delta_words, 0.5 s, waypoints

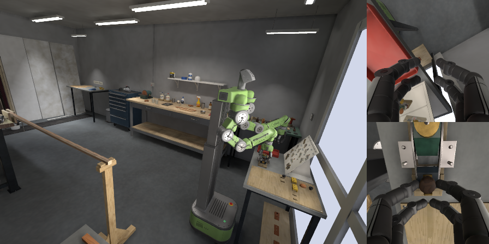R 776 706 1255, 0 100 0, 88 0 -48, 26, tips 18 -21 147, 18 21 147, -18 10 143, -18 -9 143. L 1081 669 1581, 0 100 0, 89 1 46, 26, tips 18 21 146, 18 -21 147, -18 -21 147, -18 21 147. Base. Camera 766, 3 32 95, 100 -8 0

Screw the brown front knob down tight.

R up 1 open 8t500497500i500505500m500513503r500486503 L up 1 ccw 1 close 1t500500500i500500500m500500500r500500500 B500500500
